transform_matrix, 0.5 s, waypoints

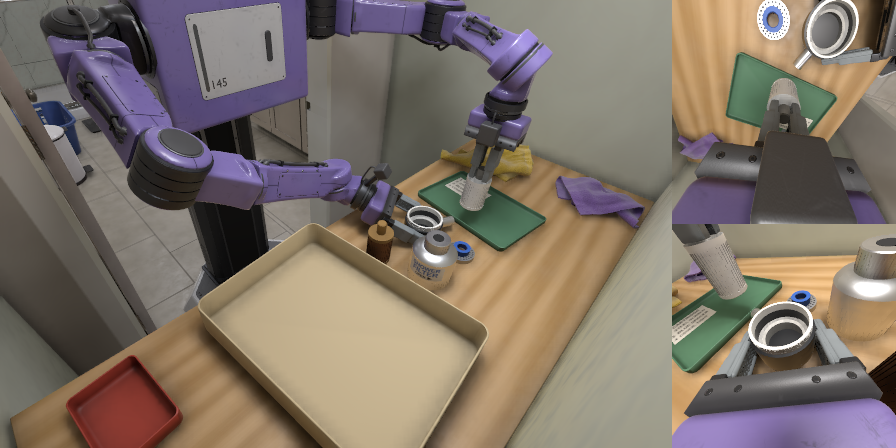R 516 145 22, 81 47 -36, 50 -87 0, 77. L 559 254 130, 0 0 -100, -99 -11 0, 16. Camera 798 -373 511, -54 52 -66, 68 73 2
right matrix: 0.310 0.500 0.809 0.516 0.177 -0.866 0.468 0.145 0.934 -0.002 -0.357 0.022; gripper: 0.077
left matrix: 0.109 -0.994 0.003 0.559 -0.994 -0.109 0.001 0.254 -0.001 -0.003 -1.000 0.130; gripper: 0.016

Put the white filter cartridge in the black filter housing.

right matrix: 0.308 0.500 0.809 0.516 0.176 -0.866 0.468 0.144 0.935 -0.002 -0.355 0.023; gripper: 0.068
left matrix: 0.110 -0.994 0.000 0.522 -0.994 -0.110 -0.003 0.152 0.002 0.000 -1.000 0.138; gripper: 0.000
